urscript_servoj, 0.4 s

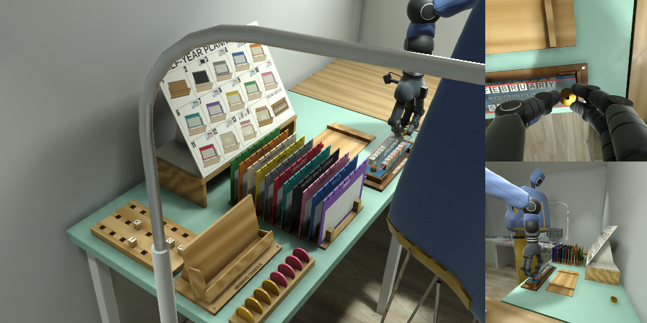R joints 99 59 -125 117 -63 -8 -137, 607 -393 74, 0 0 -100, 20 -98 -1, 14, tips 0 -20 175, 15 17 177, -15 17 177. Torso joints 813. Base. Camera -278 716 856, 71 -44 -56, -53 -85 0
servoj([1.7351, 1.0297, -2.1844, 2.0464, -1.1081, -0.1351, -2.3864])
rq_move(231)
set_thumb([0.000, -0.020, 0.175])
set_index([0.015, 0.017, 0.177])
set_middle([-0.015, 0.017, 0.177])
set_torso([0.813])
set_base([0.000, 0.000, 0.0000])

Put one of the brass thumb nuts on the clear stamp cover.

servoj([1.6851, 1.0433, -2.1177, 2.0364, -1.1379, -0.1450, -1.6277])
rq_move(255)
set_thumb([0.000, -0.002, 0.168])
set_index([0.015, 0.004, 0.172])
set_middle([-0.015, 0.003, 0.172])
set_torso([0.815])
set_base([0.000, 0.000, 0.0002])
